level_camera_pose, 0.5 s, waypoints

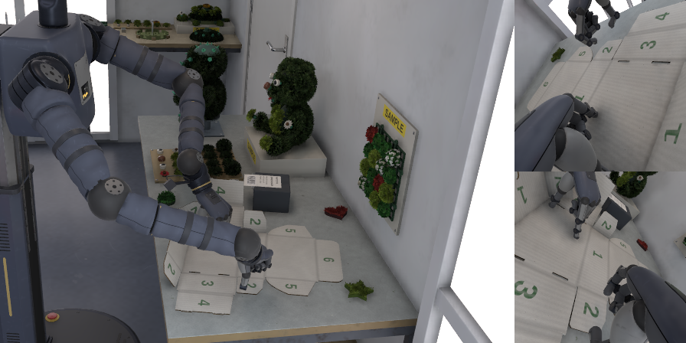R 50 1004 1404, 4 99 11, 24 -12 96, 29, tips 16 16 107, 16 78 107, 6 43 74, -10 40 66, -22 39 60. L -52 1024 1611, 0 100 0, -80 0 60, 64, tips 14 7 124, 13 -100 125, 6 -44 74, -10 -41 65, -21 -39 59. Base. Camera 1038, 3 45 89, 100 -7 0
R512751601504599511524488596029t500500500i500500500m500500500r500500500l500500500 L487756653500600500420500560064t500500500i500500500m500500500r500500500l500500500 B500500500

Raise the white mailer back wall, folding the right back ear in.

R514752601503599511524488596029t500499500 L487761654498600502420498560048t501482503i502514503m500500494r500500496l501500495
